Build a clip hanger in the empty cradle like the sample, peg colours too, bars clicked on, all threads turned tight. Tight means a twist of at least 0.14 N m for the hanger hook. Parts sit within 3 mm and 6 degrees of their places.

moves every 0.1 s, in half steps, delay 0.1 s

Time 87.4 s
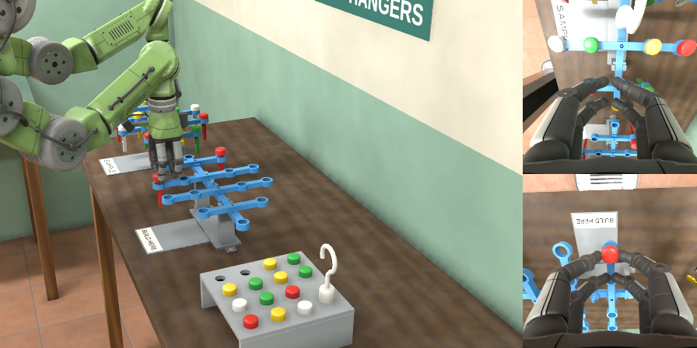C525 R446657595500600500462500592020t518483647i518519647m482509644r482493643e405613533 L434645673499600500592501538003t518509647i518491647m482490647r482510647e377600625

Rt500498500i500501500m500502500r500498500
Rt500498500i500502500m500503500r500497500
Rt500498500i500502500m500503500r500496500
Rt500495500i500505500m500507501r500491501
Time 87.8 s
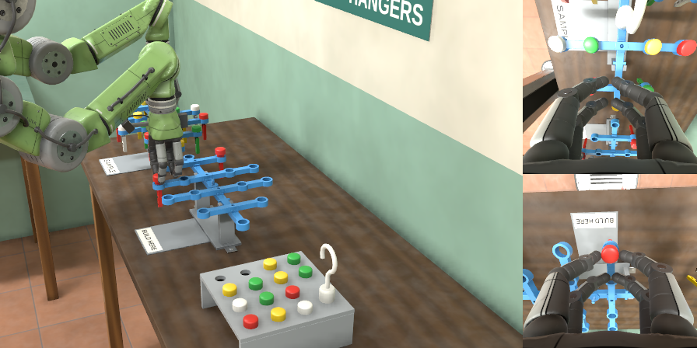C525 R446657595500600500462500593024t518481647i518521647m482511644r482492643e405613533 L434645673499600500592501538003t518509647i518491647m482490647r482510647e377600625

Ri500504500m500509502r500488502
Rt500497499i500501499m500509502r500489502
Ri500499500r500492502
Rm500504501
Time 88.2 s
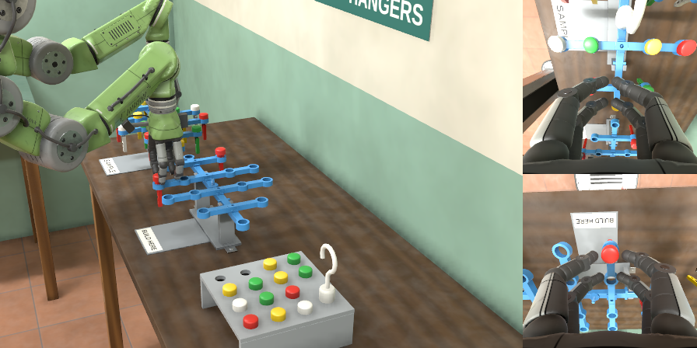C525 R446657595500600500462500593033t518476647i518525647m482519645r482481645e405613533 L434645673499600500592501538003t518509647i518491647m482490647r482510647e377600625

Rt500501500
R499498498
R499492498
R499484498
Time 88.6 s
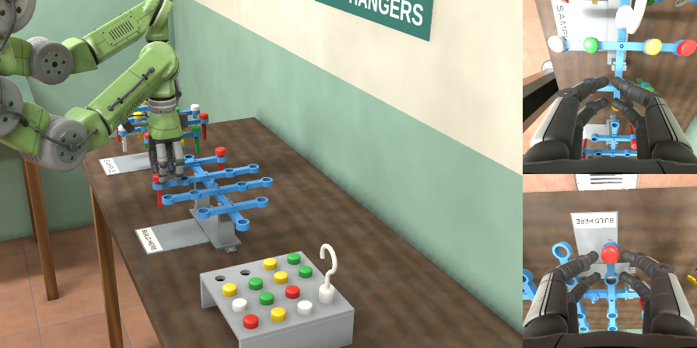C525 R446657595500600500462500592031t518477646i518524647m482523646r482477646e405613533 L434645673499600500592501538003t518509647i518491647m482490647r482510647e377600625

R501476496r500499500
R507474490500498500500
R521480469500486500500
R540488447500470500500
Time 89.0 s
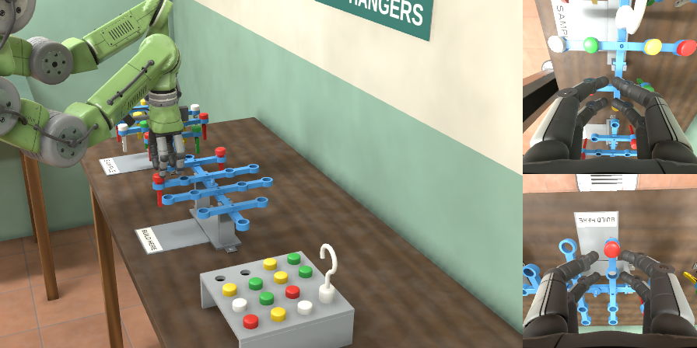C525 R447652594500600500461500592031t518477646i518524647m482523646r482477646e405612533 L434645673499600500592501538003t518509647i518491647m482490647r482510647e377600625

R560494422500454500500
R576498403500442500500
R581504392498438499500
R578506389499438498500
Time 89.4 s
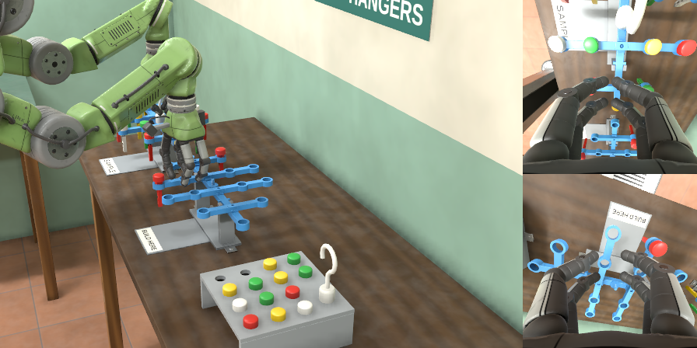C525 R460651578499600501432499574031t518477646i518524647m482523646r482477646e406609528 L434645673499600500592501538003t518509647i518491647m482490647r482510647e377600625

R574508386499438498500
R571510383499436498500
R567514382498436499500
R562518380498436499500
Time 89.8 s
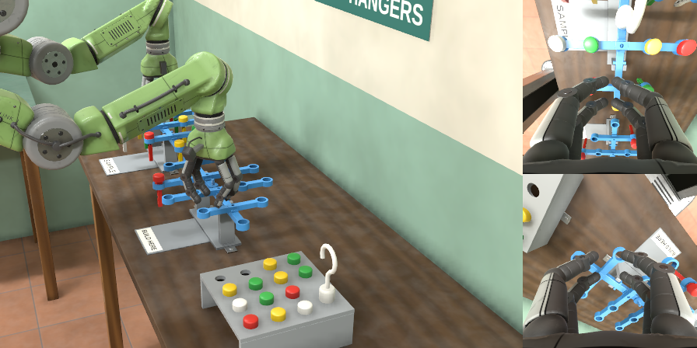C525 R476653555500600501407500538031t518477646i518524647m482523646r482477646e407607522 L434645673499600500592501538003t518509647i518491647m482490647r482510647e377600625

R558520377499438498500
R554520376499438498500
R548524378499438498500
R542524383499438498500
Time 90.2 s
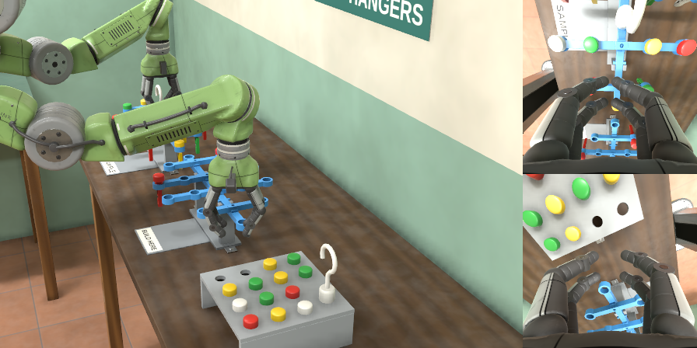C525 R488658530499600501400499495031t518477646i518524647m482523646r482477646e411605518 L434645673499600500592501538003t518509647i518491647m482490647r482510647e377600625

R534524404499450498500
R525520426498464499500
R515520456498480499500
R507518477
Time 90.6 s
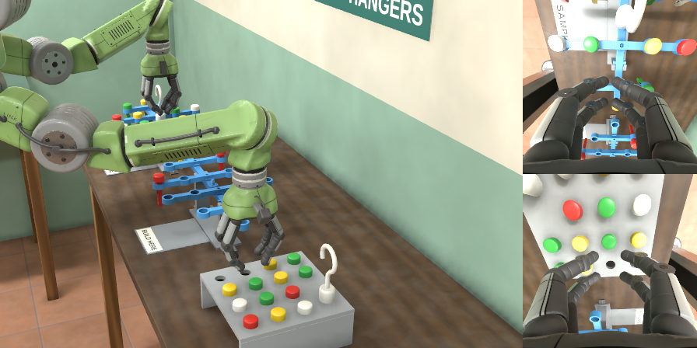C525 R494663512499600500407499463031t518477646i518524647m482523646r482477646e417604514 L434645673499600500592501538003t518509647i518491647m482490647r482510647e377600625

hold
R498504499
hold
hold
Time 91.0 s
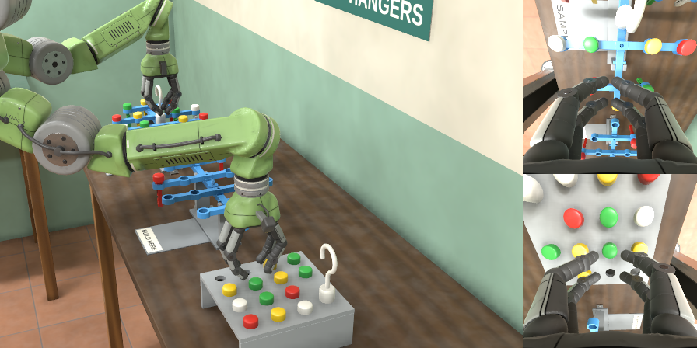C525 R495665511500600500407500462031t518477646i518524647m482523646r482477646e418605514 L434645673499600500592501538003t518509647i518491647m482490647r482510647e377600625

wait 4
R498498501
hold
hold
hold
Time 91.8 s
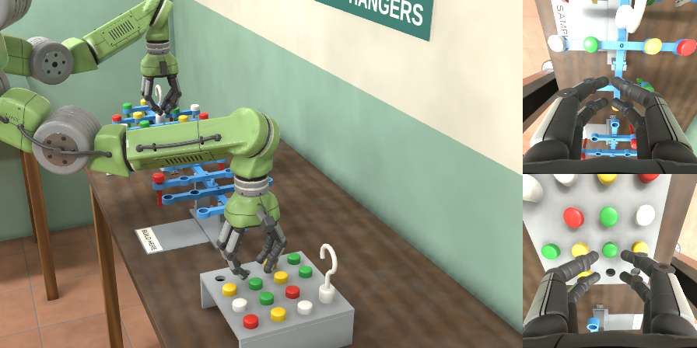C525 R495665511500600500407500462031t518477646i518524647m482523646r482477646e417605514 L434645673499600500592501538003t518509647i518491647m482490647r482510647e377600625

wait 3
R496512499
R496526499t500502500i500497499m500498500r500502500
R496530499t500505500i500494499m500496500r500508500
R498524499i500495500r500509500
R498514499t500505500i500496500m500496500r500504500
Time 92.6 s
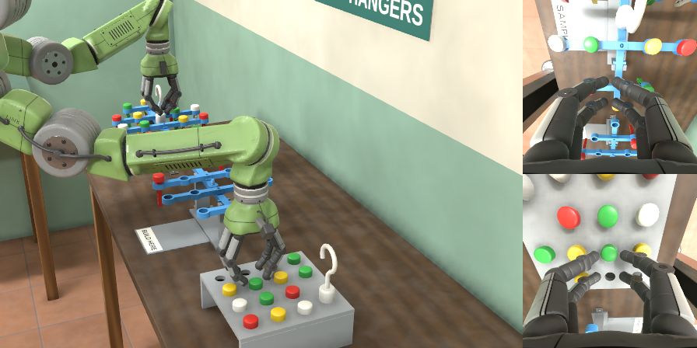C525 R494669511500600500407500462026t518479646i518521646m482521646r482479646e417606514 L434645673499600500592501538003t518509647i518491647m482490647r482510647e377600625

Rt500499500i500501500m500496500r500504500
Rt500499500m500496500
Rm500496500
Rt500506498i500492498m500495498r500506498
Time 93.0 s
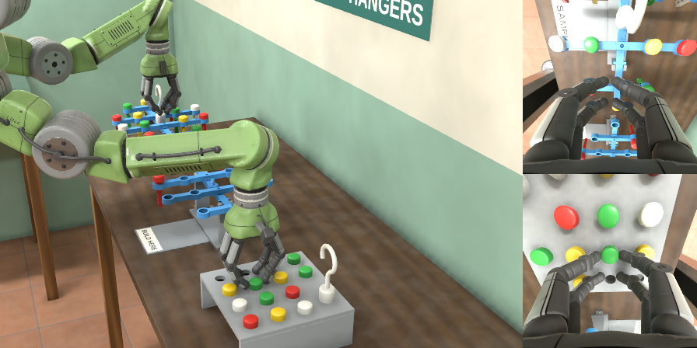C525 R495670511500600500407500462024t518481647i518520646m482517646r482485646e417607514 L434645673499600500592501538003t518509647i518491647m482490647r482510647e377600625

R496498499t500511496i500485495m500489495r500513495
R496474499t500515495i500479493m500484493r500517492
R498444499i500481493
R498410499t500514495i500481493e504460499 Le502502501
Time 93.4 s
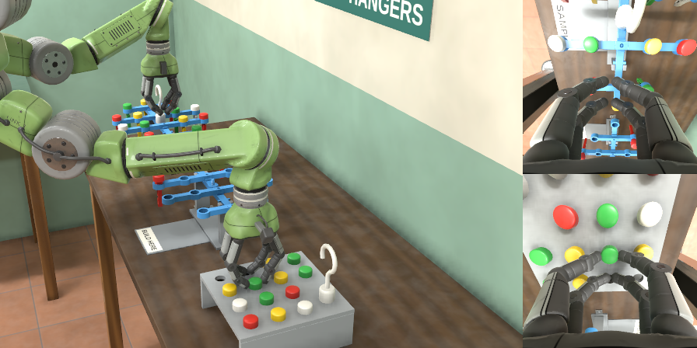C525 R494669511500600500407500462020t518482646i518518646m482507643r482495643e417607514 L434645673499600500592501538003t518509647i518491647m482490647r482510647e377600625

R498392506t500512495i500482493m500494497r500506497
R499398531t500514494i500480492m500492496r500508496
R498418564
R498446601
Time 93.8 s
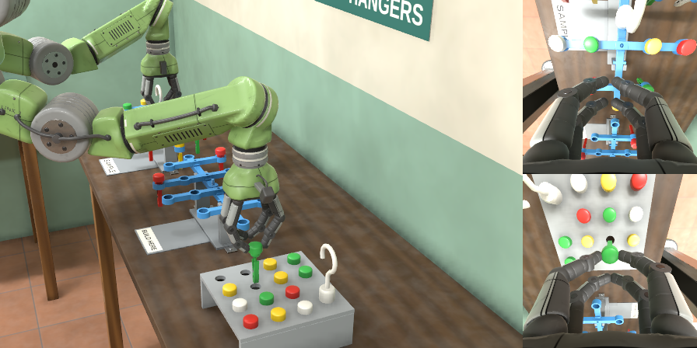C525 R494650513501600500407501462019t518483646i518518646m482507642r482495642e418599514 L434645673499600500592501538003t518509647i518491647m482490647r482510647e377600625

R497466626t500514495m500492497
R496480638
R493484641
R487488640
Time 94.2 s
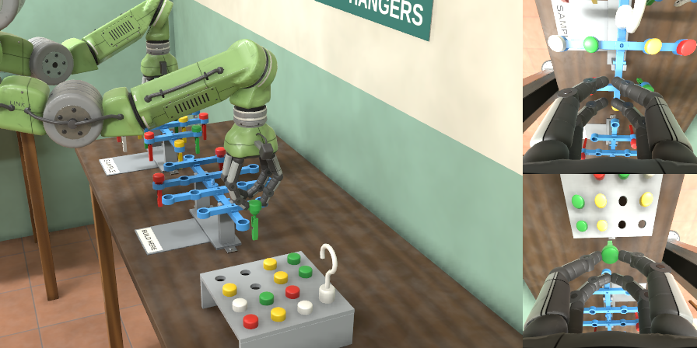C525 R494641537500600499407500462019t518483646i518518646m482507643r482495642e420595521 L434645673499600500592501538003t518509647i518491647m482490647r482510647e377600625

R483490639
R479490638
R475492636
R471494635
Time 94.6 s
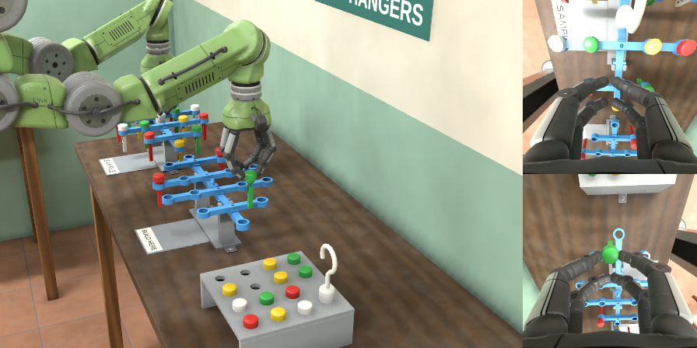C525 R491639565500600499407500462019t518483646i518518646m482507643r482495642e425594531 L434645673499600500592501538003t518509647i518491647m482490647r482510647e377600625

R467496636
R464496633
R461498628
R464500610
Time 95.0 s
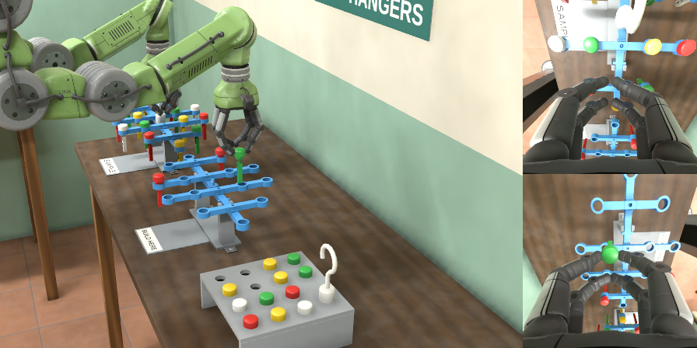C525 R485639593500600499407499462019t518483646i518518646m482507643r482495642e428593545 L434645673499600500592501538003t518509647i518491647m482490647r482510647e377600625

R468502589
R480506557
R487510530
R496508507
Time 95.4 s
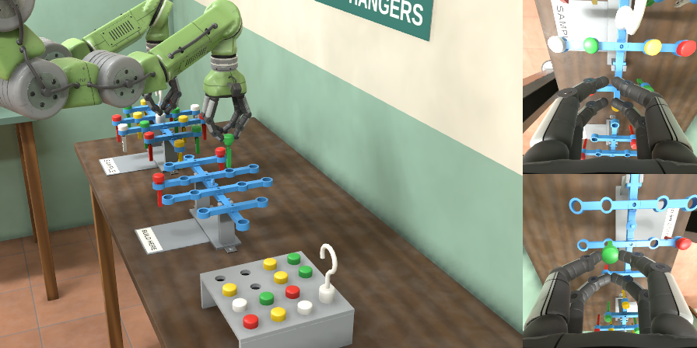C525 R479639613500600499407499462019t518483646i518518646m482507643r482495642e429591556 L434646674499600500592501538003t518509647i518491647m482490647r482510647e377600625

Rt500509496i500486495m500498499r500503499
Rt500506498i500491497m500502501r500498501
R499500498
hold
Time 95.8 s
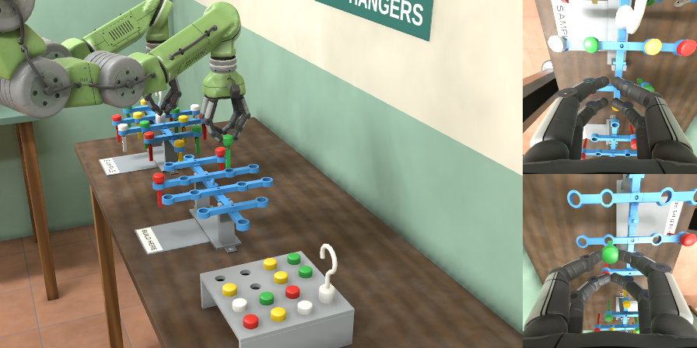C525 R478640614500600500407500462020t518482646i518518646m482508643r482494643e429591556 L434645673499600500592501538003t518509647i518491647m482490647r482510647e377600625

hold
hold
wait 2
R499498496
R500498494
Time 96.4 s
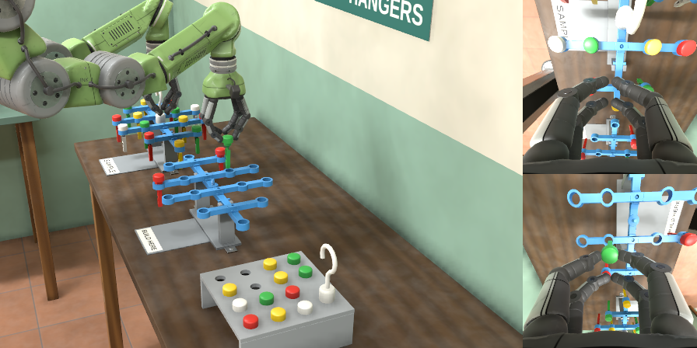C525 R478641614500600500407500462020t518482647i518518646m482509644r482493643e429592557 L434645674499600500592501538003t518509647i518491647m482490647r482510647e377600625

hold
hold
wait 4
R500498500
R502502501
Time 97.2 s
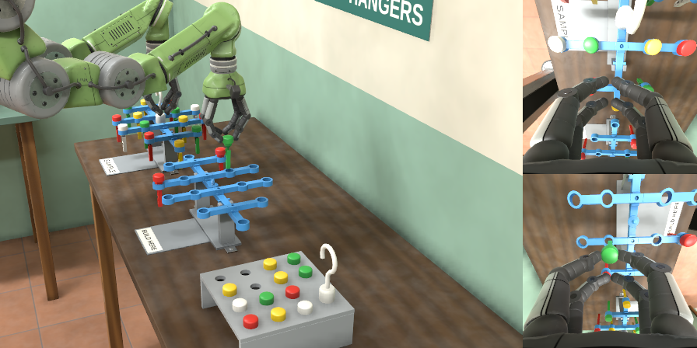C525 R479640614500600500407500462020t518482647i518518646m482509644r482493643e429592556 L434645674499600500592501538003t518509647i518491647m482490647r482510647e377600625

R502510501
R501522498
R499532498
R499540498
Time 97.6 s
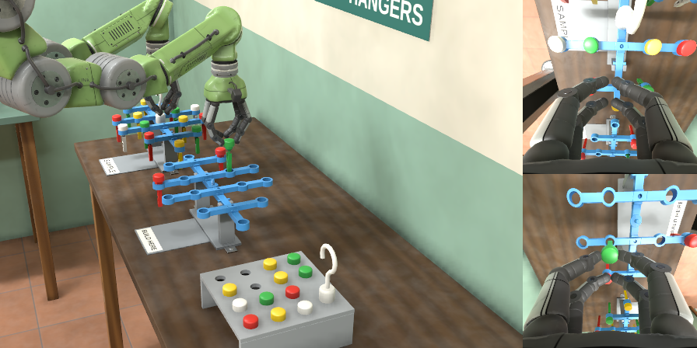C525 R479644614500600500407500462020t518482647i518518646m482509644r482493643e429592557 L434646674499600500592501538003t518509647i518491647m482490647r482510647e377600625

R499544498
R499544498
R499538498
R499530498
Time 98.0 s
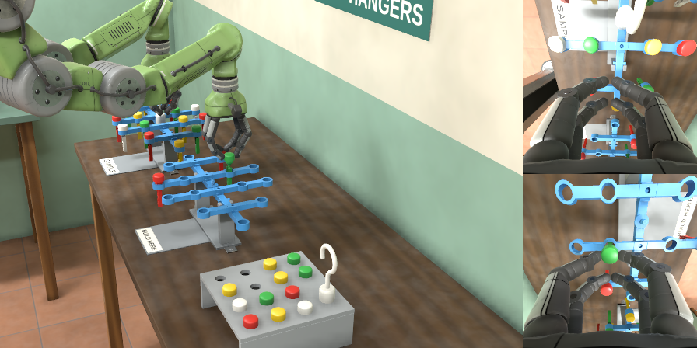C525 R479653614500600500407500462020t518482647i518518646m482509644r482493643e429596556 L434645673499600500592501538003t518509647i518491647m482490647r482510647e377600625

R499518498
R497512495t500505498i500494498
Rt500502499i500498499
Rt500499500i500501500
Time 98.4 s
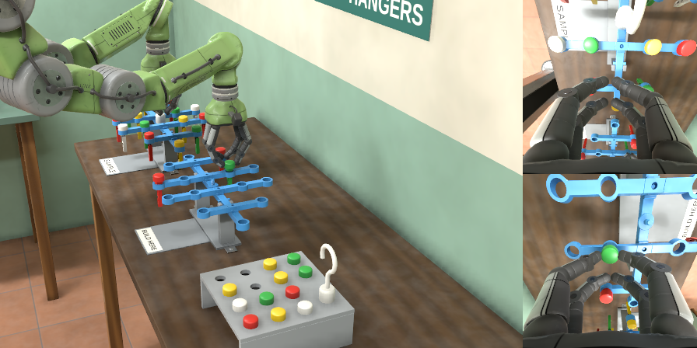C525 R479657614500600500407500462021t518482647i518519646m482509644r482493643e428598556 L434646674499600500592501538003t518509647i518491647m482490647r482510647e377600625

Rt500498500i500501500m500502500r500498500
Rt500498500i500501500m500503500r500497500
Rt500498500i500502500m500504500r500496500
Rt500496500i500505500m500508501r500492501
Rt500497500m500510502r500489502
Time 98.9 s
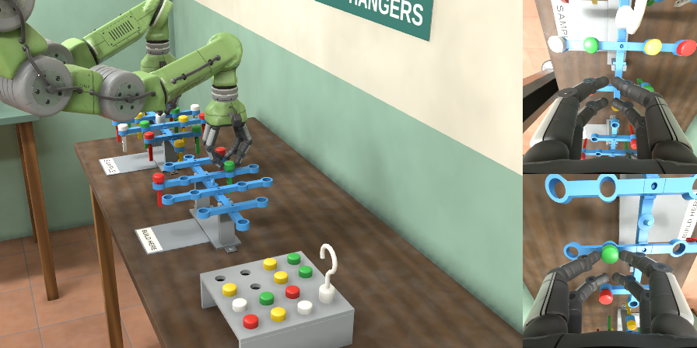C525 R479657614500600500407500462025t518480647i518521646m482511644r482491643e428598556 L434646673499600500592501538003t518509647i518491647m482490647r482510647e377600625

Ri500502500m500509502r500489502
Ri500499500m500507502r500492502
Ri500499500
hold
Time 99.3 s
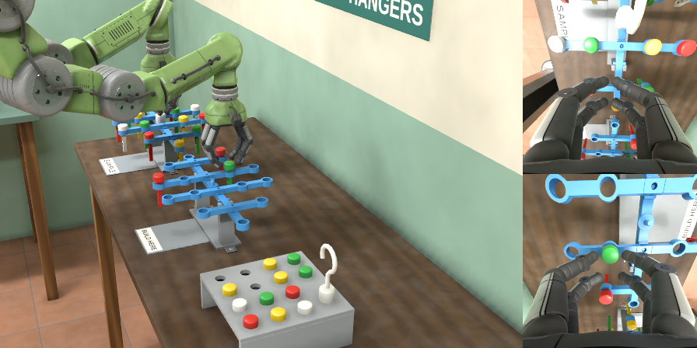C525 R479657614500600500407500462032t518477647i518524646m482521646r482479645e428598556 L434645674499600500592501538003t518509647i518491647m482490647r482510647e377600625

R499498498r500499501
R499490498
R499482498r500499500
R500476494
R503474484
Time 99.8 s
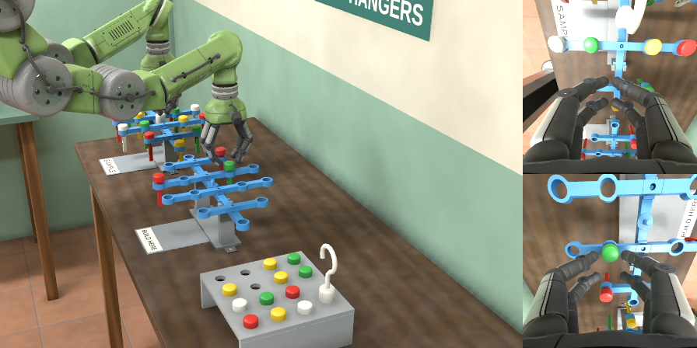C525 R479655614500600500407500462031t518477647i518524646m482523646r482477647e428598556 L434646674499600500592501538003t518509647i518491647m482490647r482510647e377600625

R512478460
R522488429
R532496397
R538498374
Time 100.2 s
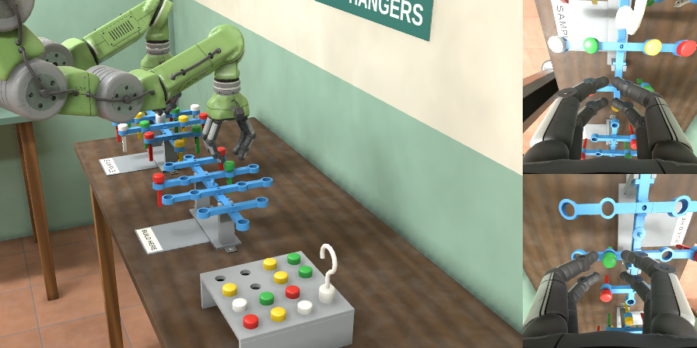C525 R481651607500600500407500462031t518477647i518524646m482523646r482477646e428598552 L434646674499600500592501538003t518509647i518491647m482490647r482510647e377600625

R539502364
R537504363
R534506362
R529508363
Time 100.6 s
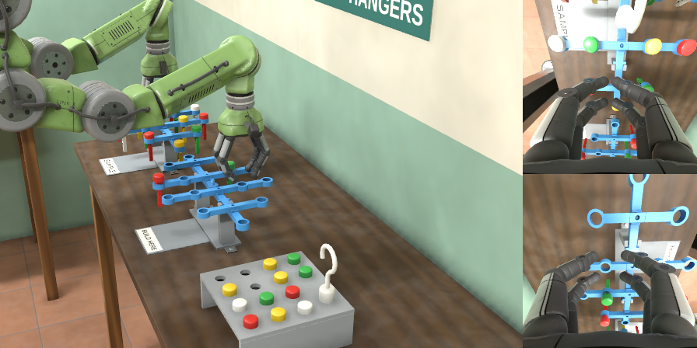C525 R489652581500600501407500462031t518477647i518524646m482523646r482477646e426602538 L434645673499600500592501538003t518509647i518491647m482490647r482510647e377600625

R527512364
R523514361
R520514360
R515516361
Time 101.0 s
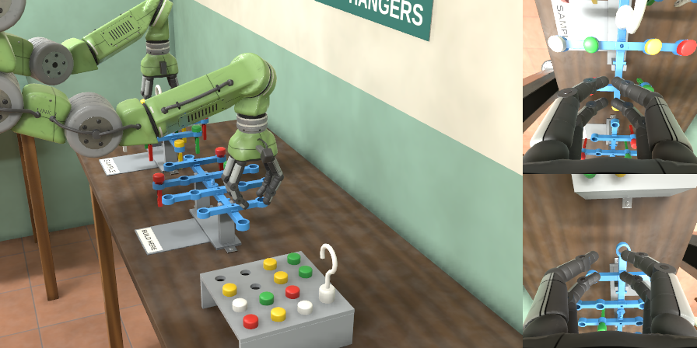C525 R495654554500600501407500462031t518477647i518524646m482523646r482477646e424604526 L434645673499600500592501538003t518509647i518491647m482490647r482510647e377600625

R513520360
R511522362
R506522364
R506522371
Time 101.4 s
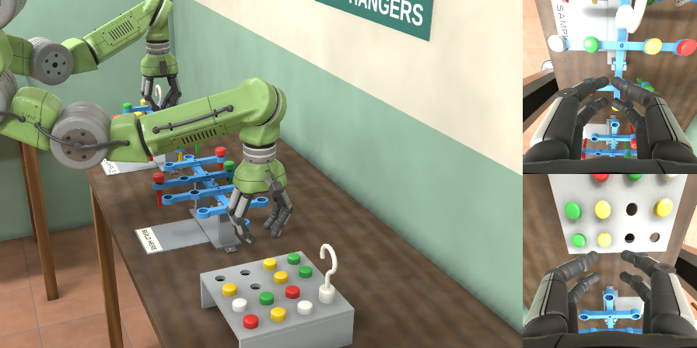C525 R498658525500600501407500462031t518477647i518524646m482523646r482477646e422605518 L434645673499600500592501538003t518509647i518491647m482490647r482510647e377600625

R502522390
R502518415
R500518448
R500516473
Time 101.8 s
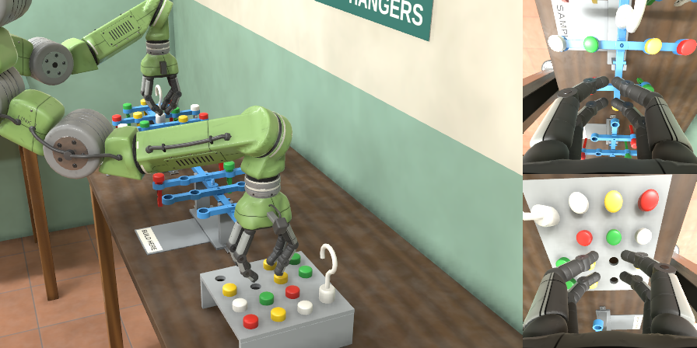C525 R499662503500600501407500462031t518477647i518524646m482523646r482477646e423606511 L434645673499600500592501538003t518509647i518491647m482490647r482510647e377600625

R498512491
hold
hold
hold
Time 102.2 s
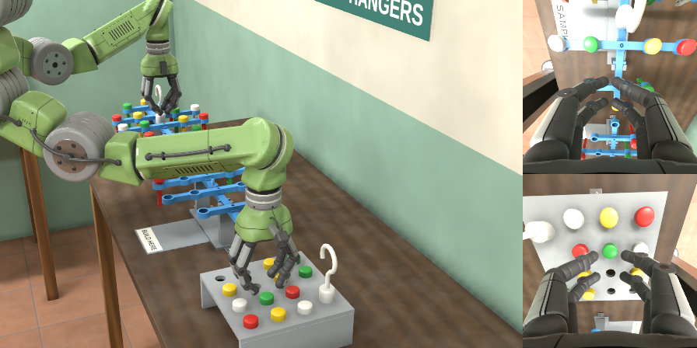C525 R500665499500600500407500462031t518477647i518524646m482523646r482477646e423606510 L434645673499600500592501538003t518509647i518491647m482490647r482510647e377600625

hold
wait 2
R497498503
hold
hold
